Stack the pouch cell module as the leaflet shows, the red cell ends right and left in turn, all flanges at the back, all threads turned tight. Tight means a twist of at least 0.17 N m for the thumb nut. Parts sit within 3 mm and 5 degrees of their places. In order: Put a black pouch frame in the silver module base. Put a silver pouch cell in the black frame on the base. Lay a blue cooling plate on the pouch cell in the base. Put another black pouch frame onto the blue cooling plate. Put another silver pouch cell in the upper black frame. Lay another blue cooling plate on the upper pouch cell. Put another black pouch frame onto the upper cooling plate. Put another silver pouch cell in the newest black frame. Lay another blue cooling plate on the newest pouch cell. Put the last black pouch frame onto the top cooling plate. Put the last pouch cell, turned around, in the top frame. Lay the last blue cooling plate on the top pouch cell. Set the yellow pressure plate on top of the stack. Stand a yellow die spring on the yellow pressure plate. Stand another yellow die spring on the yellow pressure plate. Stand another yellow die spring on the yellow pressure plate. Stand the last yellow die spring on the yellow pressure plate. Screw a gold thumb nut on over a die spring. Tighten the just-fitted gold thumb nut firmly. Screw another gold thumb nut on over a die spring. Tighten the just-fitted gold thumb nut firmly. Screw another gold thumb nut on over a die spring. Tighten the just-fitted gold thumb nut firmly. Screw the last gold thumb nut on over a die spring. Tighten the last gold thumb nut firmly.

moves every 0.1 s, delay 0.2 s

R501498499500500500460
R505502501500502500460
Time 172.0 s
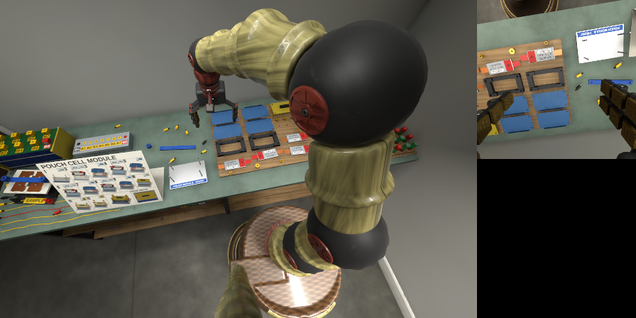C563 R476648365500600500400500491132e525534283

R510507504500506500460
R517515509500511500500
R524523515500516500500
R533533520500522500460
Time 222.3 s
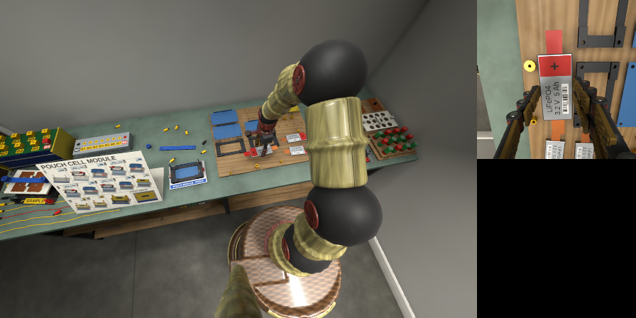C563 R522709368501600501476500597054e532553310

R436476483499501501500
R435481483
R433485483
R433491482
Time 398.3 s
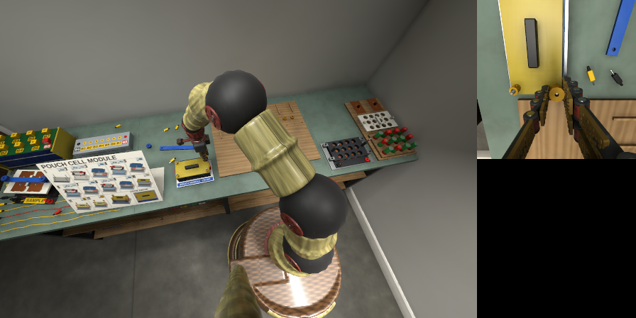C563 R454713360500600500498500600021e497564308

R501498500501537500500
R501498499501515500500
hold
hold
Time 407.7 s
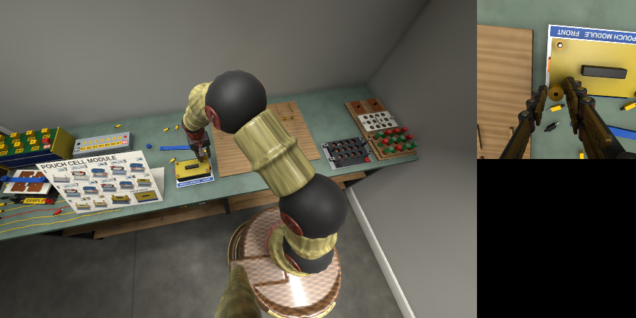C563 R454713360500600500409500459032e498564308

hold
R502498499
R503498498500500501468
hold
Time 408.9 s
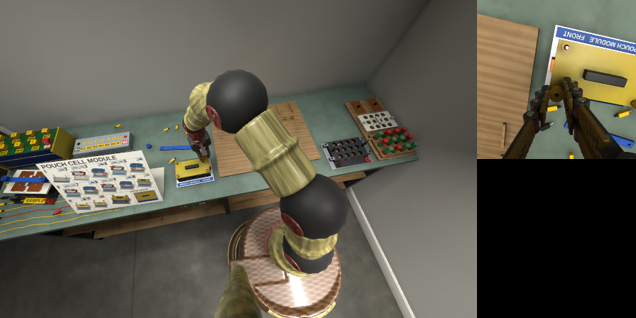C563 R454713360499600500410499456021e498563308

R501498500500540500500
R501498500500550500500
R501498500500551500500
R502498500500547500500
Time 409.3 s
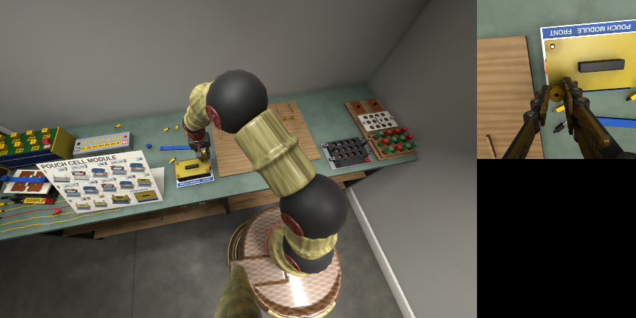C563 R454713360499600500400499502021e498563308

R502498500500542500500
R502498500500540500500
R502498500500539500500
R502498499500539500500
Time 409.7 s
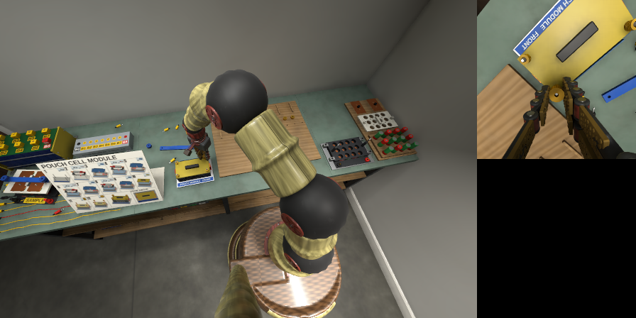C563 R454713360500600500420499560021e498563308

R503499499500537500500
R503499499500529500500
R503499499500519500500
R503499499499515500500
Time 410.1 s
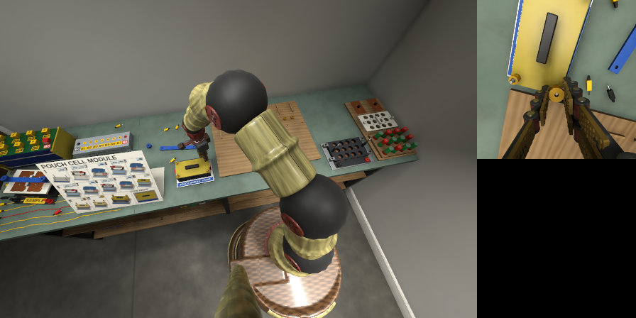C563 R454713360500600501457499590021e498563307

R503499499499514500500
R503499499500513500500
R503499499500513499500
R503499499500514499500
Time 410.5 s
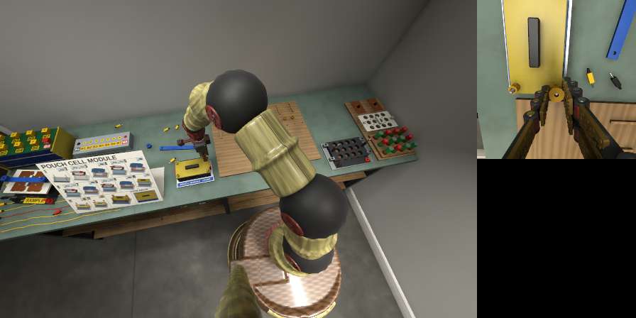C563 R454713360499600500475500597021e498563308

R503499499500514500500
R503499499500513500500
R503499499500513500500
R503499499500514500500
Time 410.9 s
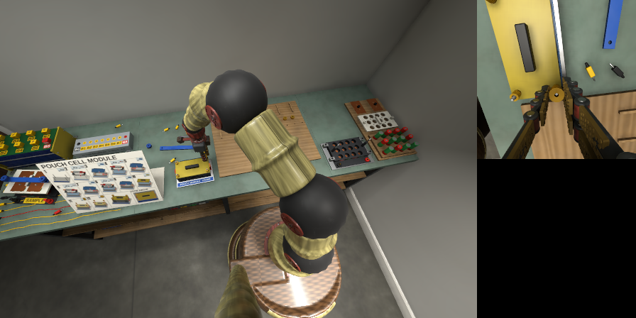C563 R454713360500600500493500600021e498563308

R503499499500514500500
R503499498500513500500
R503499498500513500500
R503499498500514500500
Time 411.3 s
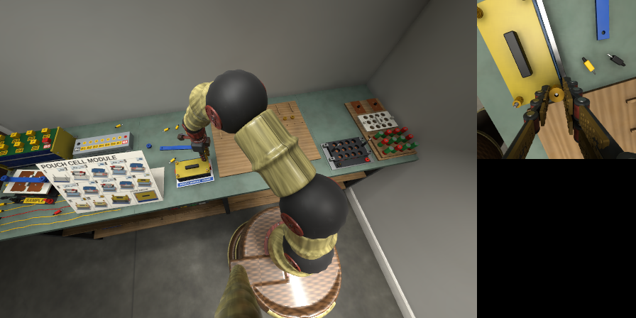C563 R454713360500600500512500599021e498563308

R503499498500514500500
R503499498500513500500
R503499498500515500500
R503499498500524500500
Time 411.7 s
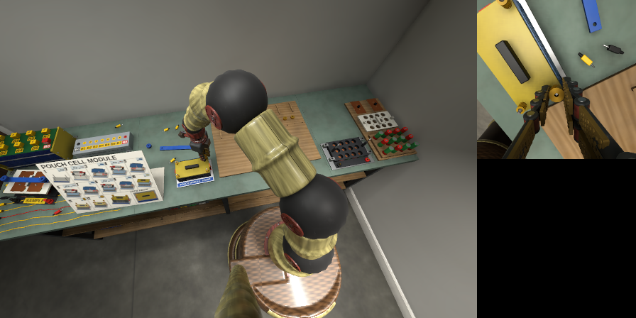C563 R454713360499600501529500596021e498563307

R503499498499531500500
R503499498499523500500
hold
hold
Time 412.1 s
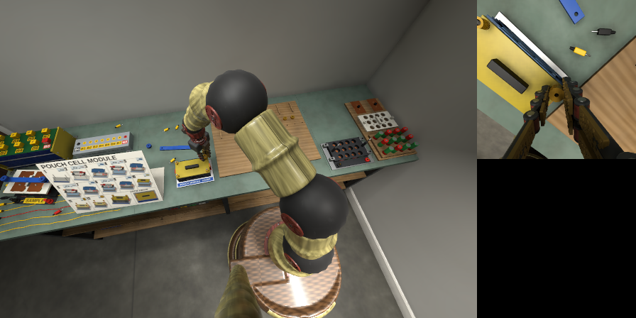C563 R454713360499600500559500581021e498563307

hold
R501498499500500500500
hold
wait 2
R501498499500500500510
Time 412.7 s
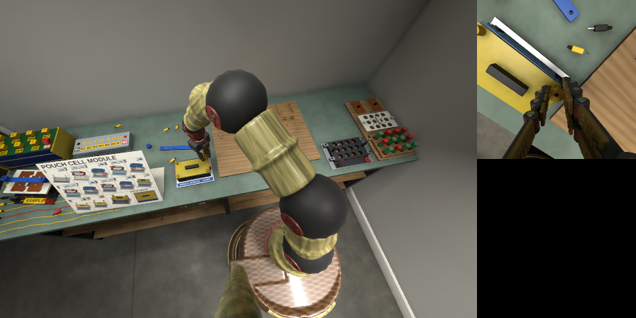C563 R454713360499600500560500580021e498563307

hold
hold
hold
hold
hold
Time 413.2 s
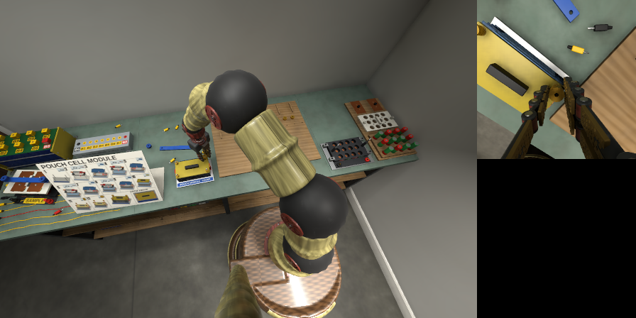C563 R454713360500600500560500580032e498563308

R502498499500492500500
R502498498500470500500
R503499498500451500500
R502499498500443500500
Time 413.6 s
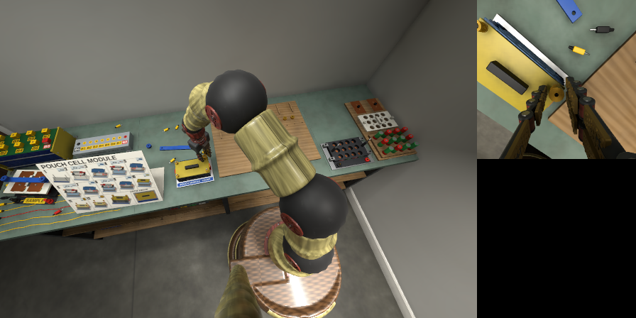C563 R454713360500600500544500590031e498563307

R501498499500442500500
R501498499500441500500
R501498499500441500500
R501498499500442500500
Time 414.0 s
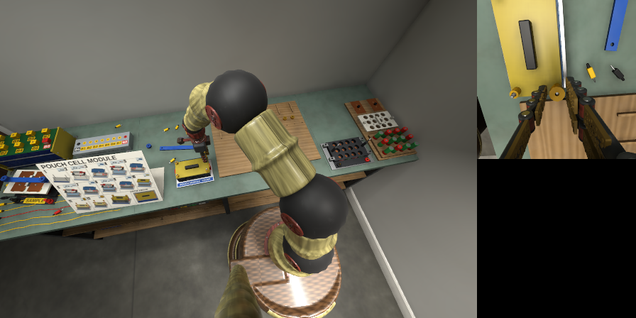C563 R454713360500600500463500593031e498563308

R501498500500442500500
R501498499500441500500
R501498499500441500500
R501498499501442501500
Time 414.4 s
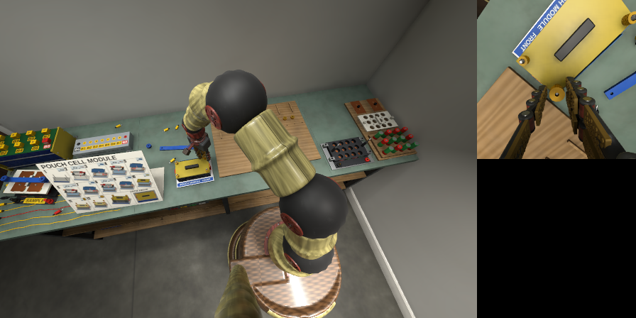C563 R454713360500600500406500534031e498563308

R501498499500442501500
R502498499500441500500
R501499500500450500500
R501499499500472500500
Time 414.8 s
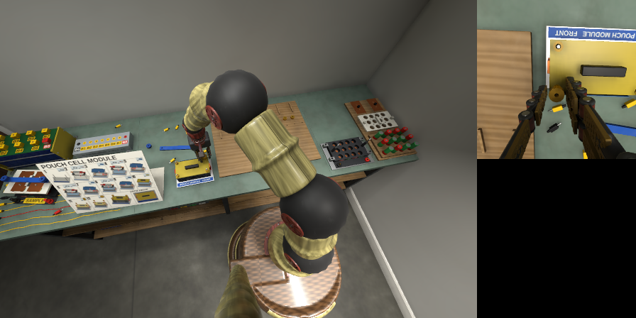C563 R454713360500600500412500452031e498563308

hold
R501498499501499500500
hold
R501498499
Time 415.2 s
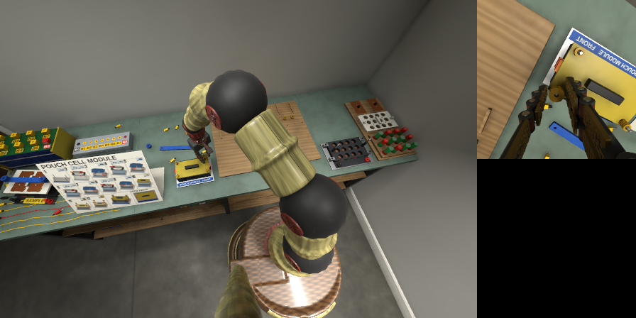C563 R454713360500600500427500432031e498563307

R501498499500500500469
hold
hold
hold
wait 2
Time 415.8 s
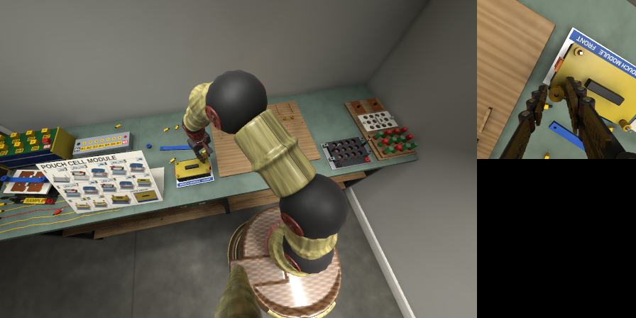C563 R454713360500600500427500432029e498563307

hold
R501498499
hold
hold
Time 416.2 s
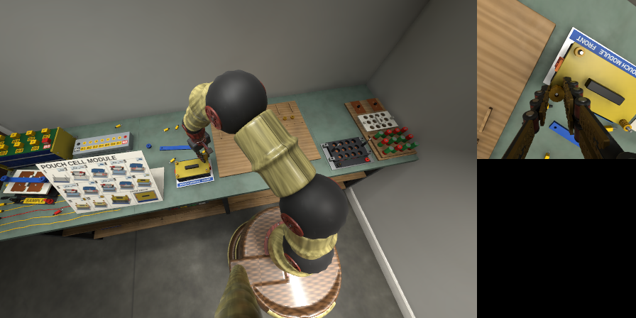C563 R454713360500600500427500432022e498563307

R501498499500506500500
R501498499500520500500
R501498498500532500500
R501498498500537500500
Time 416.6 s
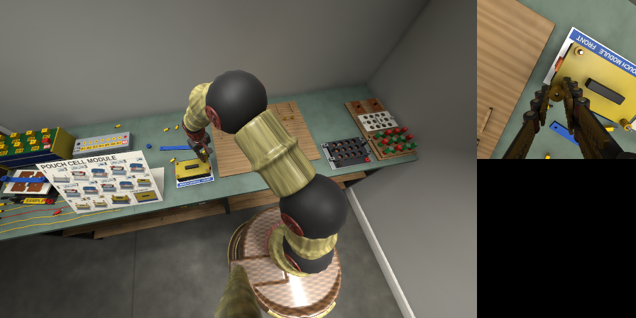C563 R454713360500600500423500437021e498563307

R501498498500534501500
R501498498500525501500
R501498498500518500500
R501498498499515500500
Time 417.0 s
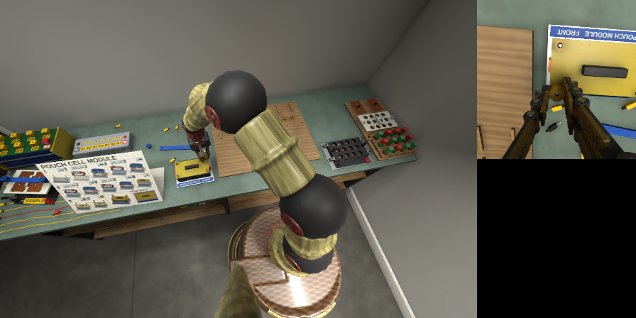C563 R454713360500600501402500478021e498563307

R501498498500514500500
R501498498500513500500
R501498498500513500500
R501498499500513500500
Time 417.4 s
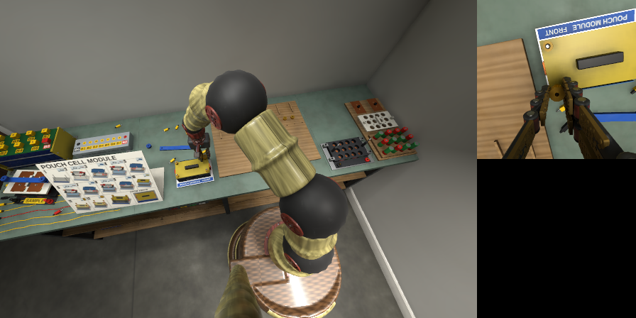C563 R454713360500600501400500498021e498563307

R501498499500514500500
R501498499500514501500
R501498499500513501500
R501498499500513500500
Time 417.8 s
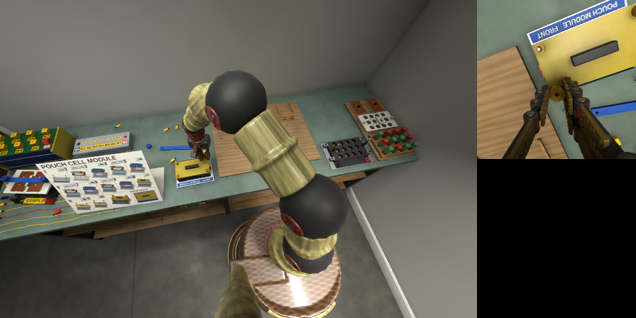C563 R454713360500600500401500516021e498563307

R501498499500517500500
R501498499500526500500
R502498499500534500500
R502498500500537500500
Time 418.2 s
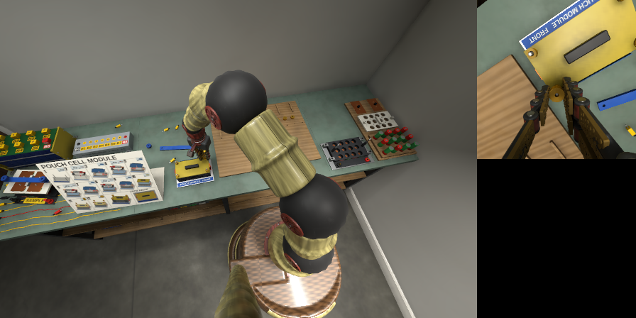C563 R454713360500600500407500538021e498563307

R502498499500534500500
R502498499500525500500
R502498499500489500500
hold
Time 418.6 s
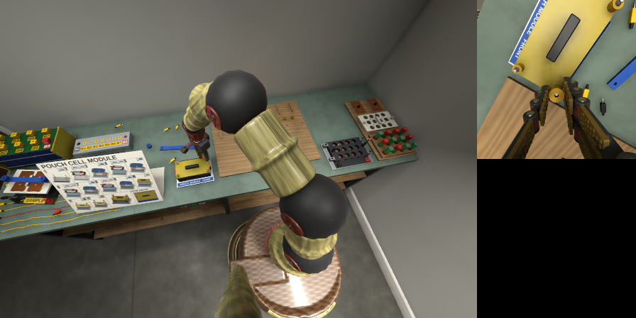C563 R454713360500600500435500576022e498563308

hold
hold
hold
R500498498500499500512
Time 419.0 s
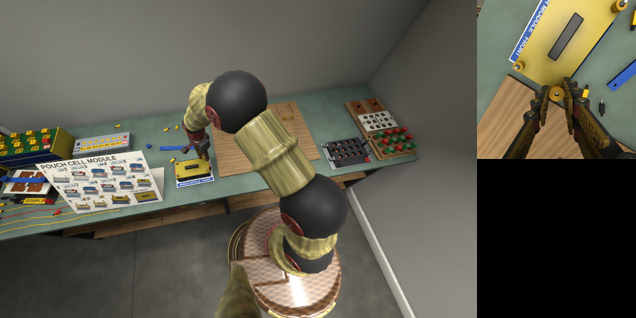C563 R454713360500600500425500566021e498563307

hold
hold
hold
hold
hold
